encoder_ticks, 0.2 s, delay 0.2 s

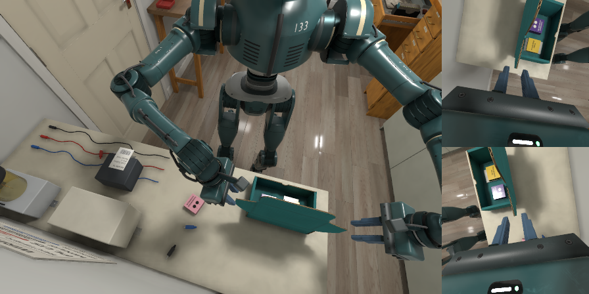R joints 79 34 -77 87 93 -74 -31, 530 -80 198, 6 42 -90, 99 -17 -1, 26. L joints 80 36 -72 53 102 -92 -83, 587 250 199, -7 -43 -90, -99 17 0, 26. Torso joints 483. Base. Camera 713 -93 764, -51 -6 -86, -11 99 0
2943,2437,1170,3033,3111,1207,1699,26,2954,2462,1232,2652,3205,1003,1101,26,483,0,0,2048

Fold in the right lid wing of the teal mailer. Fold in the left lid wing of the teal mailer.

2927,2419,1162,3021,3094,1224,1701,26,2932,2466,1233,2682,3199,1027,1121,26,483,0,0,2048
